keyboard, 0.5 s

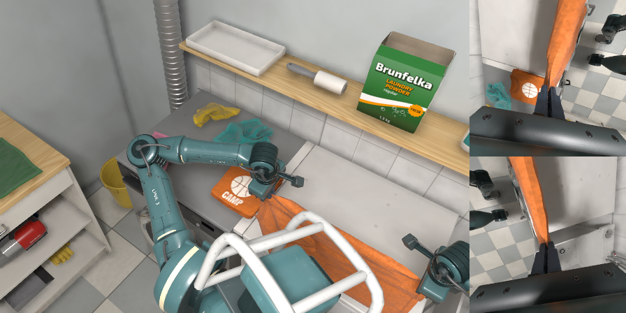R 463 845 352, 15 97 20, 58 -25 77, 3. L 108 848 616, 15 97 21, -58 26 -77, 4. Base. Camera 1998, 1 75 66, 100 -1 0

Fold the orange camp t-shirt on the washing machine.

R> d29 f48 w39 i1 l1 L> d30 f48 w38 l1
